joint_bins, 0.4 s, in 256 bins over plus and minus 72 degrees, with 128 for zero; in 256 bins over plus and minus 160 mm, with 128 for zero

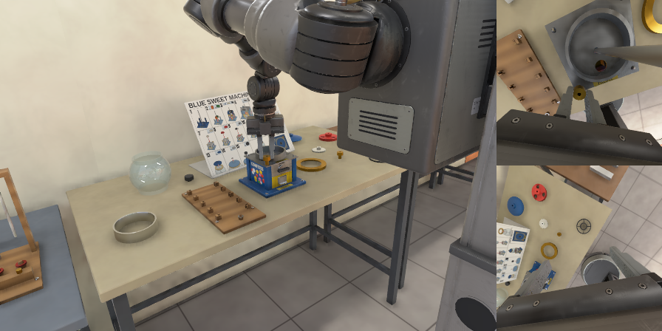R joints 150 54 -130 128 -80 21 24, 424 -400 382, 19 -8 -98, -74 -66 -9, 110. L joints 106 1 -129 92 -51 14 -34, 523 60 136, 0 0 -100, -57 -82 0, 22. Torso joints 741. Base. Camera -278 620 497, 79 -48 -37, -54 -84 -7

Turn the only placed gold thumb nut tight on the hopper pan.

128 128 128 128 128 128 128 255 128 128 128 128 128 128 129 86 128 128 128 128
